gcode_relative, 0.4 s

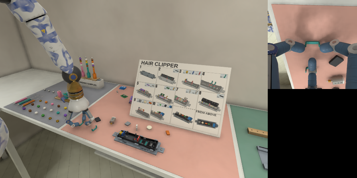R 466 -73 12, 1 0 -100, 88 -47 1, 32, tips 0 -25 132, 21 13 133, -20 11 132. Base. Camera 69 -548 467, 80 40 -44, 44 -90 -2

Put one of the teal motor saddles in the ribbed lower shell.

G91 G1 X0.6 Y-3.4 Z10.0 A0.0 B0.0 C0.0 S15.2
M100 (thumb) 0.0 1.4 0.3
